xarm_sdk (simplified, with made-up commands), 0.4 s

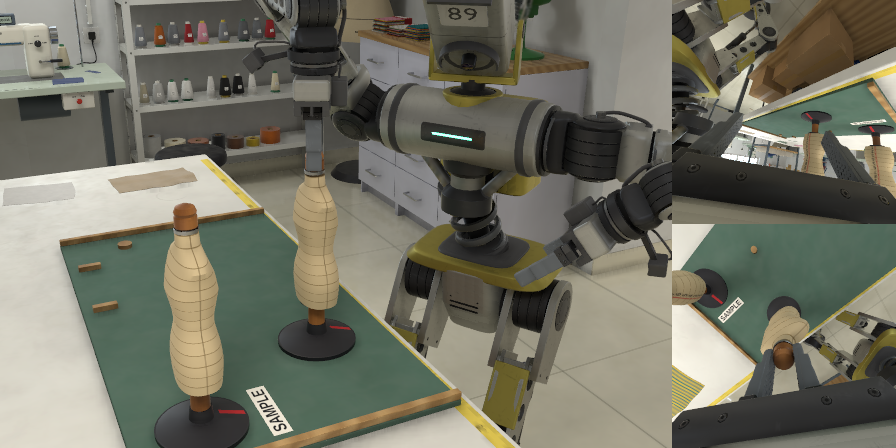R 418 -63 303, 0 0 -100, -84 -54 0, 25. L 265 221 158, 1 -74 -67, 100 1 1, 105. Base. Camera 1236 532 613, -77 -52 -38, -56 83 0
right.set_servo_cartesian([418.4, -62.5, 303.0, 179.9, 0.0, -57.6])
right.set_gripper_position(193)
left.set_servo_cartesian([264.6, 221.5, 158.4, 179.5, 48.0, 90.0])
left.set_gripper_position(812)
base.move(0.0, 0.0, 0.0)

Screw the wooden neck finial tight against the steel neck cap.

right.set_servo_cartesian([418.4, -62.2, 301.9, 179.9, -0.1, -70.2])
right.set_gripper_position(0)
left.set_servo_cartesian([264.7, 221.5, 158.3, 179.6, 48.0, 90.0])
